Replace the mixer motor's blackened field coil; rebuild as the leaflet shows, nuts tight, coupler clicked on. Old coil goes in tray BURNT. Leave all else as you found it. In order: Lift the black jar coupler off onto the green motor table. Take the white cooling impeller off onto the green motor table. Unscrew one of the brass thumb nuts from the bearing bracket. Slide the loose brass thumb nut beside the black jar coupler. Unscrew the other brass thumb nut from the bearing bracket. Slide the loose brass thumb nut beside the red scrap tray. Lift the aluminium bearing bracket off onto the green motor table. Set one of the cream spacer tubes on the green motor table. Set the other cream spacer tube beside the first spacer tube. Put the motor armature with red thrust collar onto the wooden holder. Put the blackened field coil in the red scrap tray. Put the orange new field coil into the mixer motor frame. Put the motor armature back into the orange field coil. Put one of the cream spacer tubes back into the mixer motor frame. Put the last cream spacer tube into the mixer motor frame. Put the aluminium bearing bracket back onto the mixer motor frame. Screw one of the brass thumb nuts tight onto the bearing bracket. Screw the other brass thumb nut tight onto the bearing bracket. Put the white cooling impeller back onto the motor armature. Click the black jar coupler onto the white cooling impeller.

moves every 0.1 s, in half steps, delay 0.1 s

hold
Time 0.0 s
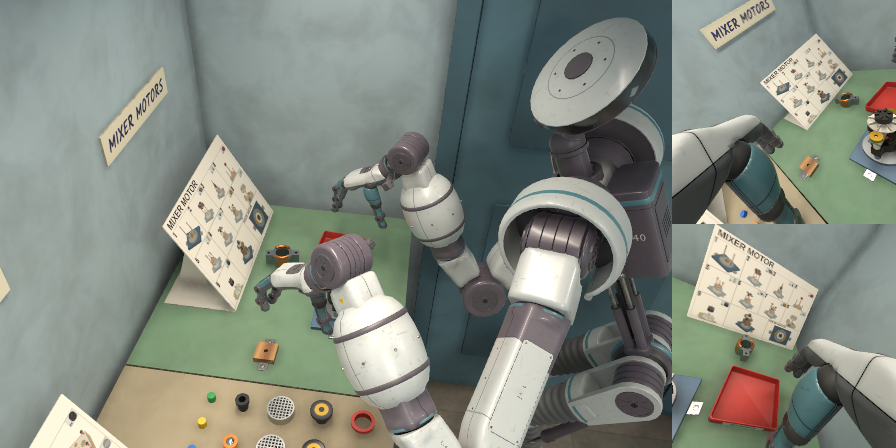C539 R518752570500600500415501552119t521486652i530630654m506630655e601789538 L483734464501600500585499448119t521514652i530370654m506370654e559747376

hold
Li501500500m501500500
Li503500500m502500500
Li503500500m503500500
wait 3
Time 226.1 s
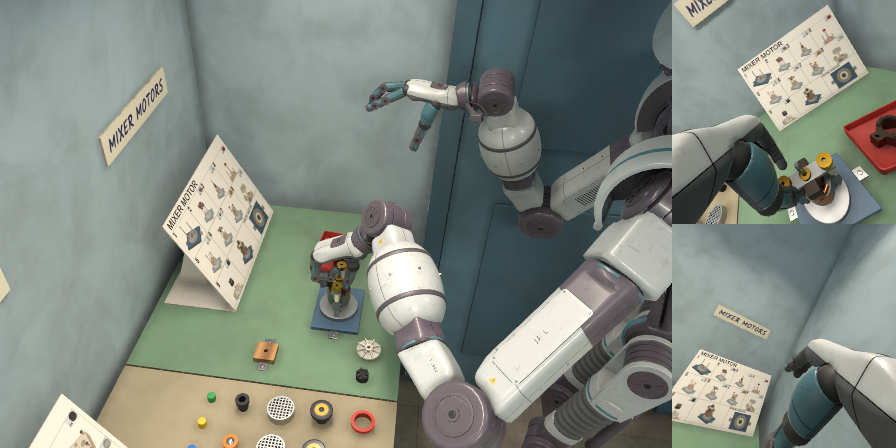C539 R537684572443582510426444536119t521486652i530630654m506630654e643752576 L502757506500600500599500485018t523470654i523418655m509446593e559721389

L539502522
L519500556t500499500
L486500554
L463502527i501508499e481500530
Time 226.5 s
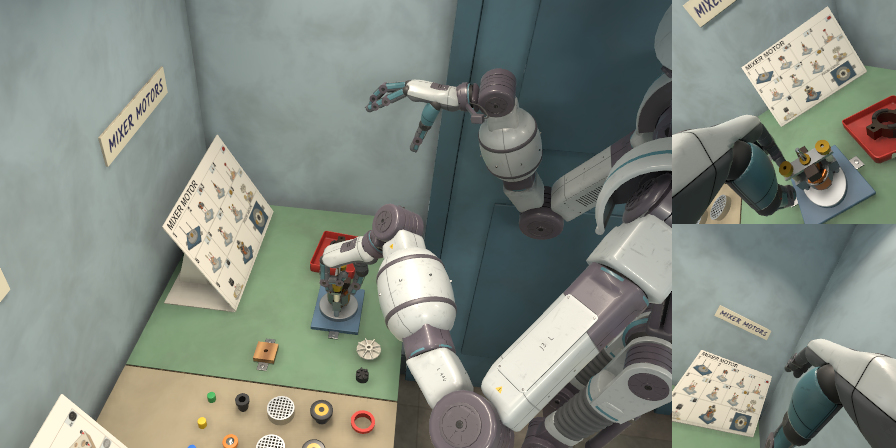C539 R537684571443582510425444535119t521486652i530630654m506630654e643752575 L508756510500600501599500485017t521467653i522413656m509446593e558725395

L461498478i500503499
L481500444i500501500
L514498446
L537500473t496495499
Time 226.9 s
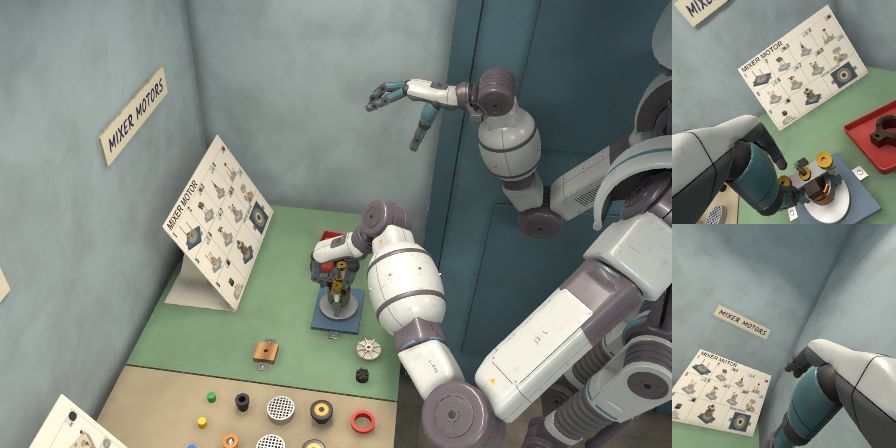C539 R537684572443582510426444536119t521486652i530630654m506630654e643752576 L503757506500600500599500485018t523470654i523418655m509446593e559721389

L539502522
L519502556
L486500556
L462502529i501508499e481500530
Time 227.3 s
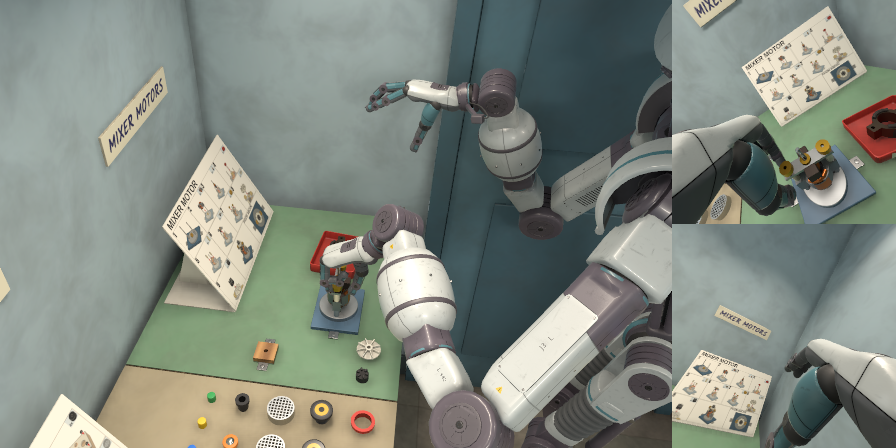C539 R537684571443582510425444535119t521486652i530630654m506630654e643752575 L508757510500600500599500485017t521467653i522413656m509446593e558725395

L461498478i500503499
L478498446
L503496461t498499500i500499500
L518496497
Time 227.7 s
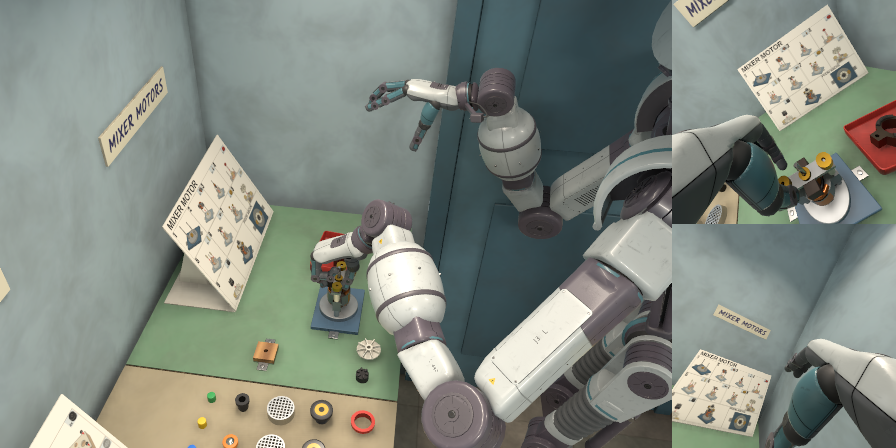C539 R537684572443582510426444536119t521486652i530630654m506630654e643752576 L502757506500600500599500485018t524471654i523418654m509446593e558722391

L518498518t498496499
Lt500499500
L501500504
hold
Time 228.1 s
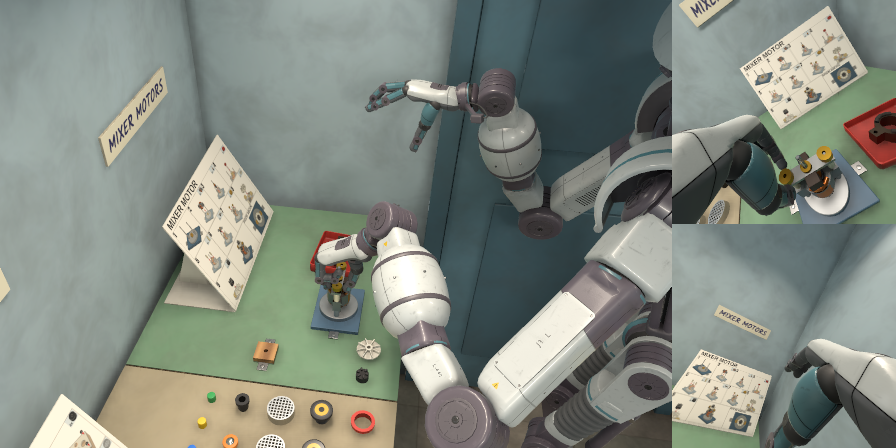C539 R537684572443582510425444536119t521486652i530630654m506630654e643752576 L505756508500600500599500485014t521466653i523418655m509446593e558723392

hold
hold
L509502484
L520504475
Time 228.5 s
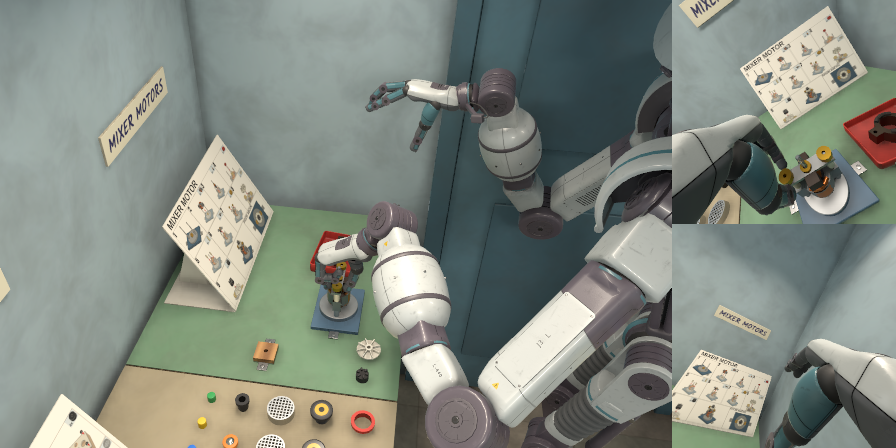C539 R537684571443582510425444535119t521486652i530630654m506630654e643752576 L505756508500600500599500485014t521466654i523418655m509446593e559723391

L522502502
L513502541
L485502552i501505499
L462502529i501508499
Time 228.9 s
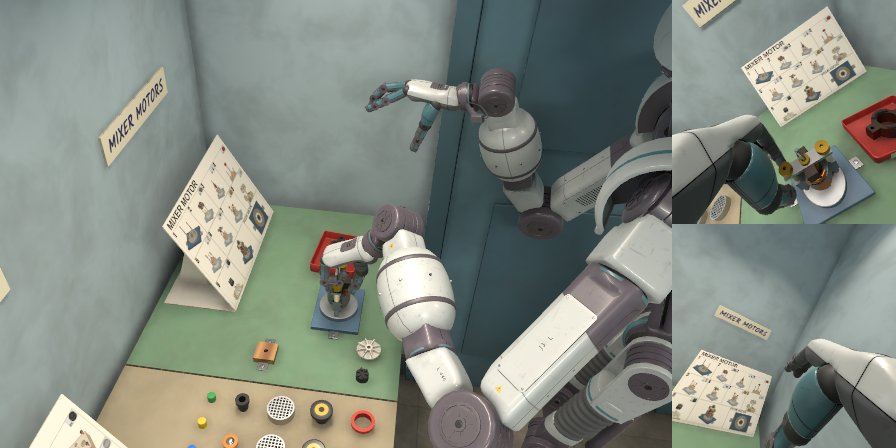C539 R537684571443582510425443535119t521486652i530630654m506630654e643752575 L508757509500600501599500485017t521466654i522412656m509446593e558725395

L461498482e492478483
L482500447i500501500
L514500444i500499500
L538502471t495494498
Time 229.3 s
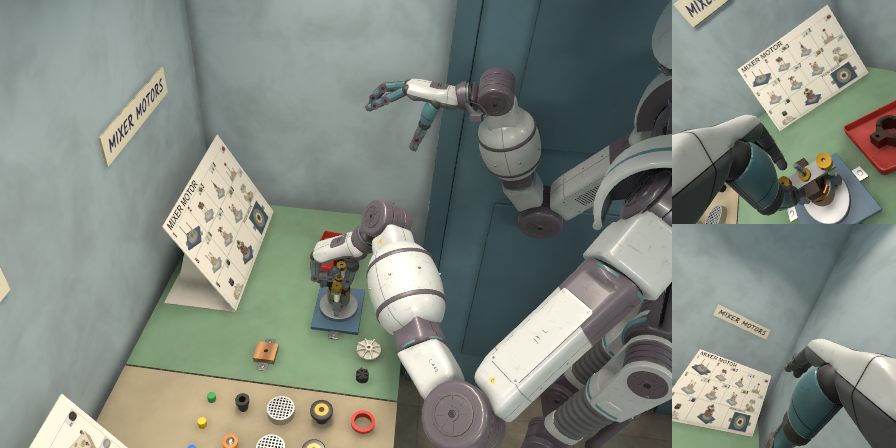C539 R537684572443581510426444536119t521486652i530630654m506630654e644752576 L502757506500600500599500485018t524471654i523418655m509446593e559721389

L537500521t498497499
L519502556
L486502556t500501500
L464502529i501507499
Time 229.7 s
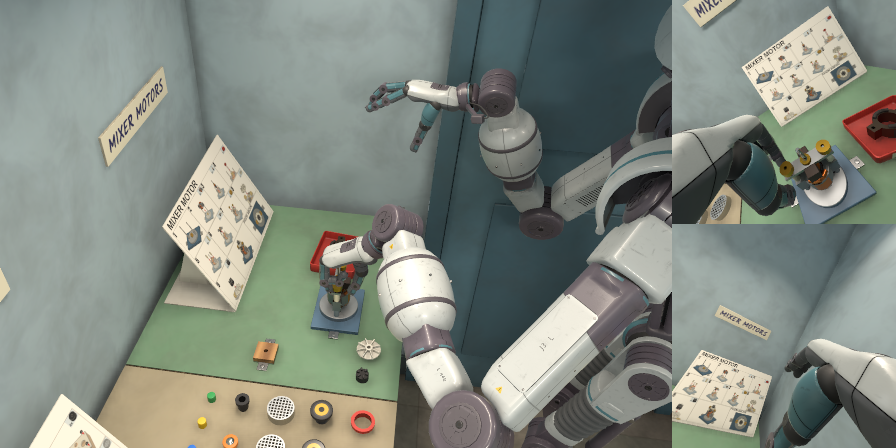C539 R537684571443582510425444535119t521486652i530630654m506630654e643752576 L508757510500600500599500485016t521466653i522413655m509446593e558725395

L461496478
L481498444i500501500e505468447
L514500444
L537500473t496494499
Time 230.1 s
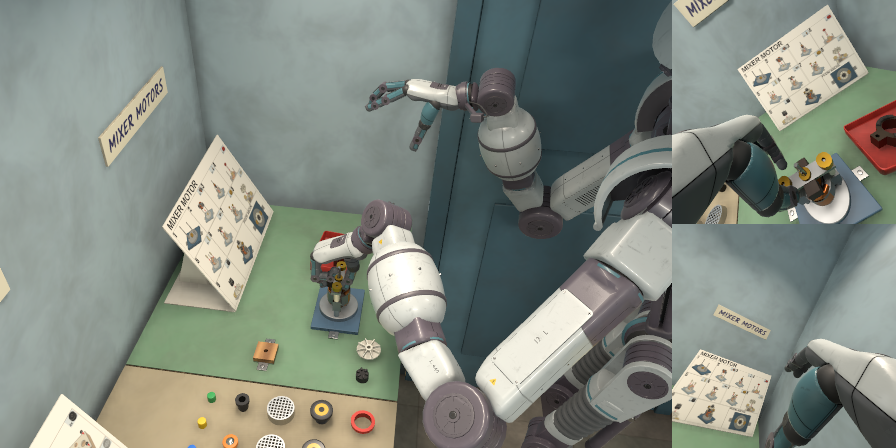C539 R537684572443582510425444536119t521486652i530630654m506630654e643752576 L502757506500600500599500485018t523471654i523418655m509446593e559721389

L539502522t499497500
L519502556t500499500
L486502556
L463502527i501507499
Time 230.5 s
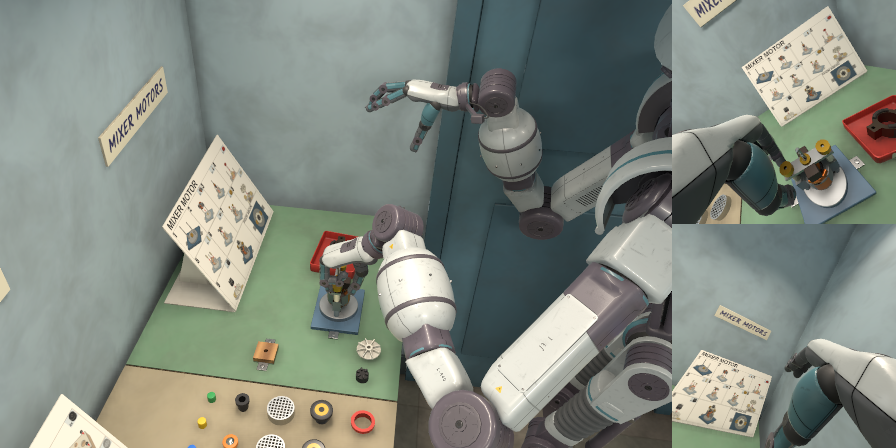C539 R537684571443582510425444535119t521486652i530630654m506630654e643752576 L508757510500600500599500485016t521466653i522413656m509446593e558725395

L461498478
L481498444i500501500
L514500446500500500500i500499500
L537500473t495495499i500499500e512488466
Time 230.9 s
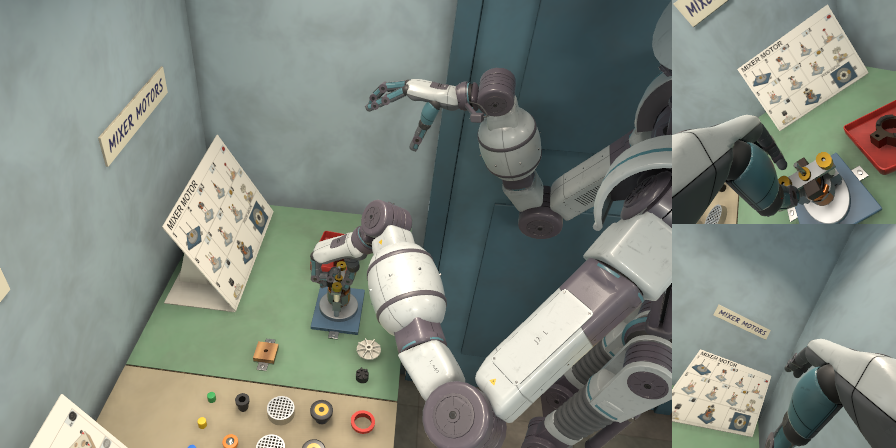C539 R537684572443582510425444536119t521486652i530630654m506630654e643752576 L502757506500600500599500485018t524470654i523418655m509446593e559722390

L539504522
L519502556t500499500
L486502554
L463502527i501507499
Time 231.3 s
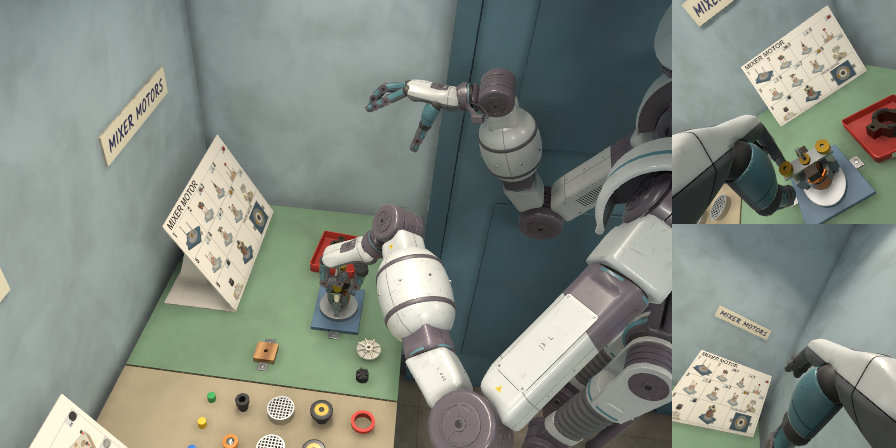C539 R537684571443582510425444535119t521486652i530630654m506630654e643752576 L508757510500600500599500485017t521466653i522413655m509446593e558725395

L461498478i500504499
L481498444i500501500
L514500446
L537500473e513488464
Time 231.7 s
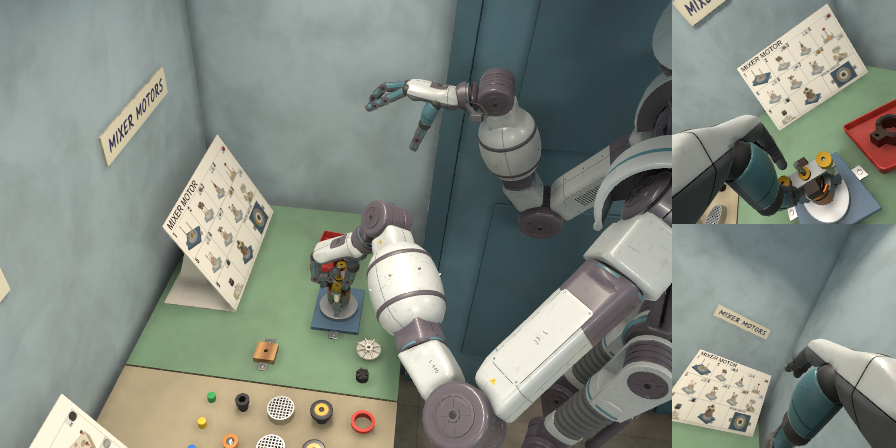C539 R537684572443582510425444536119t521486652i530630654m506630654e643752576 L502757506500600500599500485018t524470654i523418655m509446593e559722390

L539502522
L519500556
L486502556
L462502529i501507499
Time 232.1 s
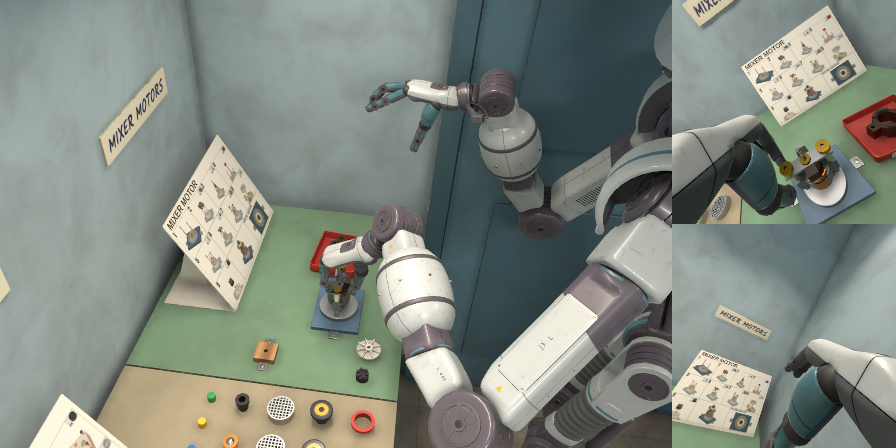C539 R537684571443582510425444535119t521486652i530630654m506630654e643752575 L508757510500600500599500485017t521467653i522413656m509446593e558725395

L461498478i500504499
L481498444i500501500
L514500444
L538500471t495495499i500499500e515488465
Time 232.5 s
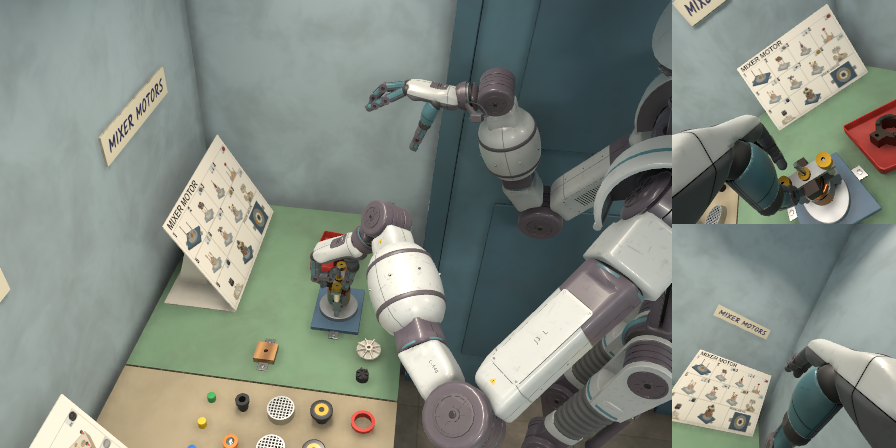C539 R537684572443582510426444536119t521486652i530630654m506630654e643752576 L502757506500600500599500485018t524470654i523418655m509446593e559722390

L539502522e501510511
L519500556t500499500
L486502556
L462502529i501508499
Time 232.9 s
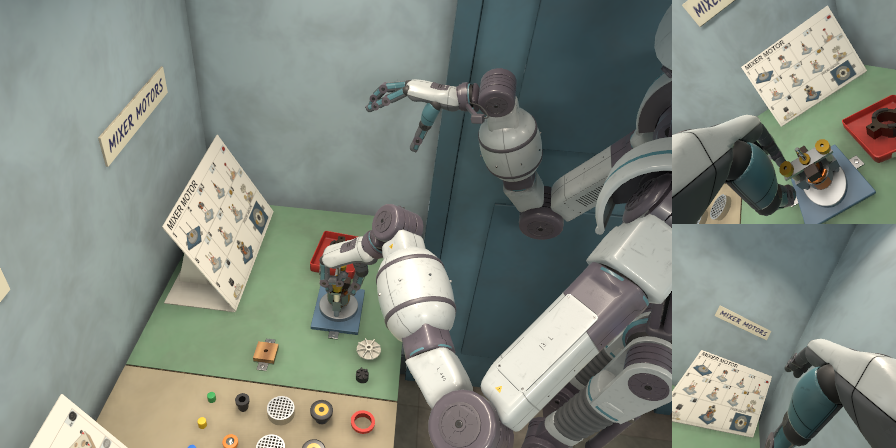C539 R537684571443582510425444535119t521486652i530630654m506630654e643752575 L508757510500600500599500485017t521466653i522412655m509446593e558725395

L461498478
L481500444i500501500
L514500444
L537500473t495495499i500499500
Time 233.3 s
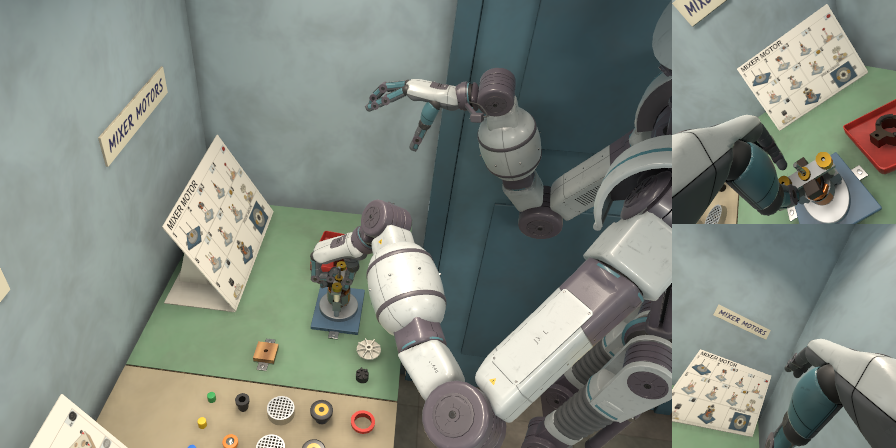C539 R537684572443582510426444536119t521486652i530630654m506630654e643752576 L502757506500600500599500485018t524470654i523418655m509446593e559722390

L539502522e501510511
L519502556
L486502554
L463504527t501500500i501507499
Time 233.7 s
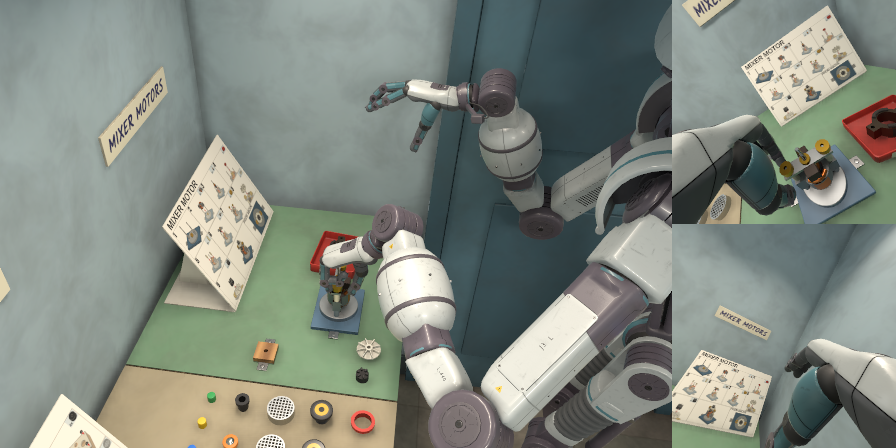C539 R537684571443582510425444535119t521486652i530630654m506630654e643752575 L508757510500600500599500485017t521466653i522413655m509446593e558725395

L461498478i500504500
L481498444i500501500
L514500446
L537500473t495495499
